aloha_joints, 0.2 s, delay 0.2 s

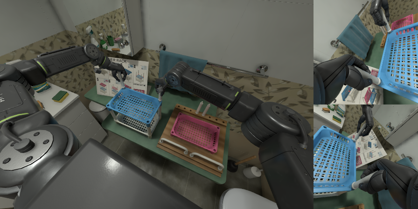R joints 80 -6 -88 71 68 -55 20, 500 223 269, 0 0 -100, 49 87 0, 11, tips 13 27 105, 20 49 105, 5 51 105, -8 36 47, -18 35 43. L joints 80 85 -89 86 116 -52 -47, 486 472 270, 1 0 -100, -80 60 -1, 10, tips 12 -27 104, 20 -49 105, 5 -49 105, -8 -36 47, -18 -35 42. Torso joints 843. Base. Head 28 52. Camera 121 39 706, 54 29 -79, 48 -88 0
[1.403, 1.490, -1.562, 1.509, 2.031, -0.905, -0.821, 0.13, 0.012, -0.027, 0.104, 0.020, -0.049, 0.105, 0.005, -0.049, 0.105, -0.008, -0.036, 0.047, -0.018, -0.035, 0.042, 1.398, -0.109, -1.529, 1.238, 1.180, -0.955, 0.351, 0.13, 0.013, 0.027, 0.105, 0.020, 0.049, 0.105, 0.005, 0.051, 0.105, -0.008, 0.036, 0.047, -0.018, 0.035, 0.043, 0.843, 0.000, 0.000, 0.000, 0.495, 0.902]

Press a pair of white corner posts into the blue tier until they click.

[1.372, 1.487, -1.573, 1.505, 2.044, -0.857, -0.841, 0.00, 0.016, -0.052, 0.093, 0.018, -0.036, 0.099, 0.005, -0.038, 0.100, -0.009, -0.036, 0.047, -0.018, -0.034, 0.043, 1.374, -0.115, -1.541, 1.223, 1.162, -0.935, 0.346, 0.00, 0.013, 0.036, 0.102, 0.019, 0.045, 0.104, 0.005, 0.044, 0.102, -0.008, 0.036, 0.047, -0.018, 0.034, 0.043, 0.843, 0.000, 0.000, 0.000, 0.495, 0.902]
